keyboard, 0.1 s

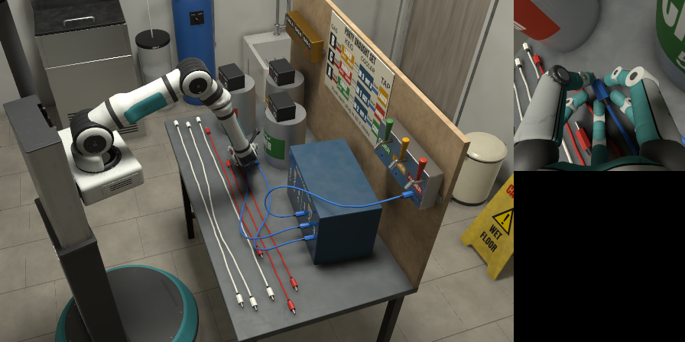R -52 1415 1655, -6 61 79, 9 79 -60, 32, tips 0 -25 146, 23 -7 146, 14 19 146, -13 18 146, -23 -8 146. Base. Camera 1452, 0 68 74, 100 0 0

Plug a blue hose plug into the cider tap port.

> x31 thumb 0 9 -5 index -13 4 -8 middle -8 -11 -8 ring 8 -10 -8 little 12 4 -8
